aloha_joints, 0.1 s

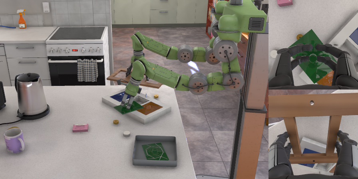R joints -2 10 68 35 120 148 -45, 579 -177 105, 0 0 -100, -97 22 0, 126, tips 18 -74 146, 18 73 146, -18 73 146, -18 -73 146. L joints 0 -18 84 45 33 -109 129, 587 205 83, 36 3 -93, 8 -100 0, 5, tips 19 12 128, 18 -9 127, -18 -17 130, -18 17 130. Torso joints 776. Base. Camera 229 1769 918, 17 -89 -42, -98 -19 -1
[-0.002, -0.320, 1.469, 0.792, 0.578, -1.903, 2.255, 0.04, 0.019, 0.012, 0.128, 0.018, -0.009, 0.127, -0.018, -0.017, 0.130, -0.018, 0.017, 0.130, -0.042, 0.173, 1.186, 0.613, 2.087, 2.584, -0.784, 1.00, 0.018, -0.074, 0.146, 0.018, 0.073, 0.146, -0.018, 0.073, 0.146, -0.018, -0.073, 0.146, 0.776, 0.000, 0.000, 0.000]

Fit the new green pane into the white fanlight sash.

[-0.164, -0.325, 1.491, 0.761, 0.500, -1.900, 2.473, 0.04, 0.019, 0.012, 0.128, 0.018, -0.009, 0.127, -0.018, -0.010, 0.126, -0.018, 0.009, 0.126, -0.042, 0.173, 1.189, 0.613, 2.086, 2.586, -0.785, 0.92, 0.018, -0.055, 0.150, 0.018, 0.036, 0.152, -0.018, 0.037, 0.152, -0.018, -0.029, 0.152, 0.776, 0.000, 0.000, 0.000]
